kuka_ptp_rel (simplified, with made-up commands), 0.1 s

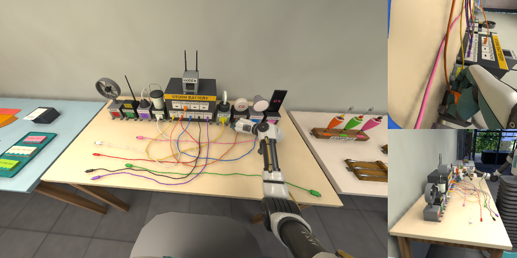R joints 29 13 85 56 -61 -110, 656 -217 21, 82 -2 -56, 6 100 4, 5, tips 18 33 106, 18 62 108, 6 44 74, -10 40 66, -22 39 60. Torso joints 333. Base. Camera 95 3 582, 67 6 -74, 8 -100 -1

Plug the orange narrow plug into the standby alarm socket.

PTP_REL {A1 0.04, A2 0.03, A3 -0.08, A4 0.05, A5 0.02, A6 -0.05}
GRIP(4.6)
